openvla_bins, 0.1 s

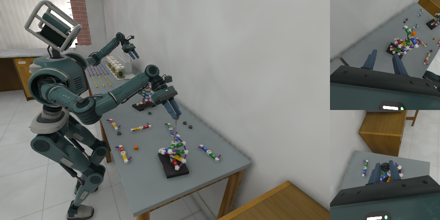R 48 18 753, 52 85 -8, -64 33 -69, 24. L -243 -437 1457, 60 80 3, -48 39 -79, 44. Base. Camera 1429, 4 -89 -46

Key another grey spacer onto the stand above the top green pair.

127 140 134 128 128 128 35 128 128 128 128 128 128 103 128 128 128
